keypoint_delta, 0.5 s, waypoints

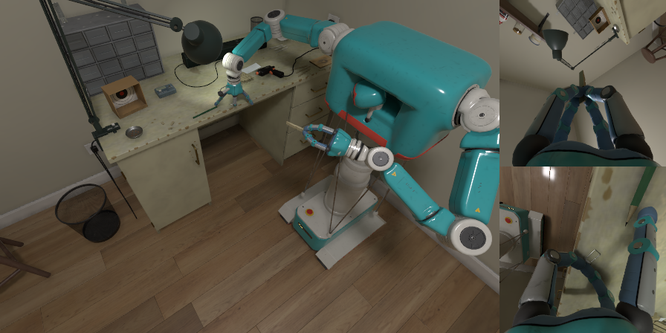R -68 789 1045, -1 100 1, -9 -1 100, 0, tips 0 -5 110, 90 0 114, 0 5 110, -82 0 119. L 176 546 591, -89 -7 45, -3 99 10, 4, tips 0 8 123, 5 0 122, 0 -9 123, -5 0 123. Camera 1540, 0 77 64, 100 -1 0

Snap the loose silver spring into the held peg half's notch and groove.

R493485508505500496504500505t500503498i492500506m500494495r506500503 L500500500500495500500504501t499477484i470495473m497537466r535496466
